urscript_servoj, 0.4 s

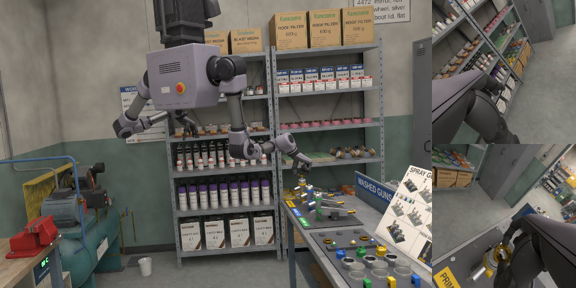R joints 6 -4 83 -24 -60 37, 507 -293 148, -3 1 -100, 85 -52 -3, 16, tips 14 25 108, 23 67 109, 5 45 62, -12 43 55, -28 40 51. L joints -15 48 137 28 -76 34, 401 362 363, 0 0 -100, -100 0 0, 96, tips 15 12 123, 26 -105 124, 5 -106 125, -16 -106 122, -40 -102 103. Torso joints 734. Base. Camera -1149 -1055 583, 78 62 -13, 61 -79 -8
servoj([0.1048, -0.0657, 1.4537, -0.4254, -1.0486, 0.6504]) # right
rq_move(213) # right
set_thumb([0.014, 0.025, 0.108]) # right
set_index([0.023, 0.067, 0.109]) # right
set_middle([0.005, 0.045, 0.062]) # right
set_ring([-0.012, 0.043, 0.055]) # right
set_little([-0.028, 0.040, 0.051]) # right
servoj([-0.2693, 0.8306, 2.3931, 0.4817, -1.3306, 0.5905]) # left
rq_move(0) # left
set_thumb([0.015, 0.012, 0.123]) # left
set_index([0.026, -0.105, 0.124]) # left
set_middle([0.005, -0.106, 0.125]) # left
set_ring([-0.016, -0.106, 0.122]) # left
set_little([-0.040, -0.102, 0.103]) # left
set_torso([0.734])
set_base([0.000, 0.000, 0.0000])

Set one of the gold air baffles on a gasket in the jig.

servoj([0.1028, -0.0636, 1.4446, -0.4262, -1.0359, 0.6590]) # right
rq_move(254) # right
set_thumb([0.017, 0.033, 0.105]) # right
set_index([0.022, 0.059, 0.106]) # right
set_ring([-0.012, 0.042, 0.056]) # right
set_little([-0.027, 0.040, 0.051]) # right
set_base([0.000, 0.000, -0.0001])
